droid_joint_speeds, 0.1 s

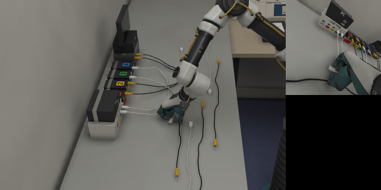R joints -22 141 104 -99 45 -72, 491 -411 850, 2 2 -100, 53 -85 0, 11, tips 18 28 106, 18 65 108, 7 44 72, -10 41 63, -22 39 56. Torso joints 193. Base. Camera 1085 461 1815, -38 -69 -62, -84 53 -8

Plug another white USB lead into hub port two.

[0.00, 0.00, 0.00, 0.00, 0.00, 0.00, 0.89, 0.000, 0.000, 0.000, 0.000, 0.000, 0.000, 0.000, 0.000, 0.000, 0.000, 0.000, 0.000, 0.000, 0.000, 0.000, 0.000, 0.000, 0.000, 0.00]
